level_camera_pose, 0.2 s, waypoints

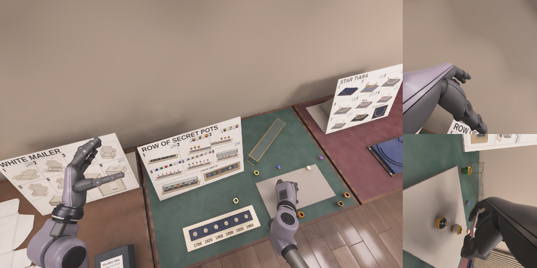R 395 823 182, 76 61 21, -26 -1 97, 19, tips 15 23 108, 23 70 110, 5 44 74, -11 40 66, -27 38 59. L -257 470 191, 73 13 67, 62 28 -73, 96, tips 15 12 123, 26 -105 124, 5 -106 125, -16 -106 122, -40 -102 103. Base. Head -17 60. Camera 877, 0 87 50, 100 0 0
R599706296576561521474499597019t500500500i500500500m500500500r500500500l500500500 L436618298573513567562528427096t500500500i500500500m500500500r500500500l500500500 B500500500 E500500

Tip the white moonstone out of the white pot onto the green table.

R597707295579556524471500596019m500500499 L436617298
